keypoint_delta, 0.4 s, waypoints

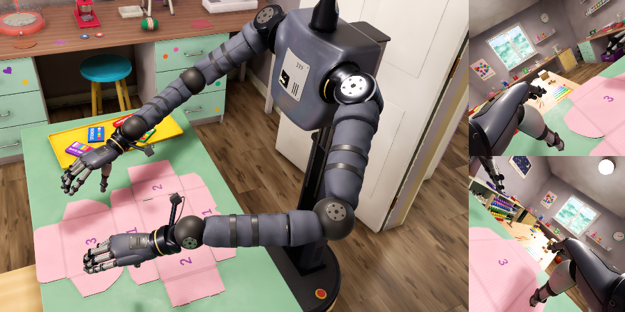R -355 899 880, -34 85 -40, -55 -53 -64, 96, tips 15 -12 123, 21 106 124, 4 106 125, -13 107 122, -28 104 102. L -223 867 621, -45 89 7, 88 43 20, 96, tips 15 12 123, 21 -106 124, 4 -106 125, -13 -107 122, -28 -104 102. Base. Camera 1853, 5 64 76, 100 -7 0

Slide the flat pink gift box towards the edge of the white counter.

R500500500500499500500499500t500500500i500500500m500500500r500500500 L473538541476501460484477507 B500500500
